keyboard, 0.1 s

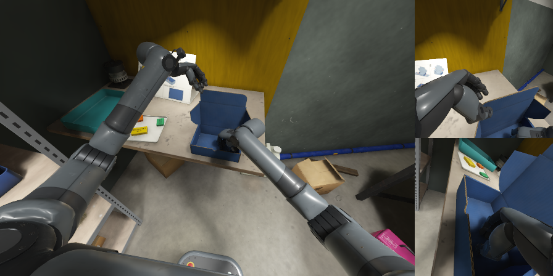R 86 588 468, 0 100 0, -66 0 75, 22, tips 17 27 123, 25 65 125, 6 66 125, -14 66 121. L -22 318 574, 57 82 -10, -24 5 -97, 27, tips 17 -25 124, 25 -69 125, 6 -69 125, -15 -69 121. Base. Head 8 48. Camera 1458, 0 74 67, 100 0 0

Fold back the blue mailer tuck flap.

R> x15 L> d10 f9 s2 x8 index 0 2 0 middle 0 2 0 ring 0 2 0
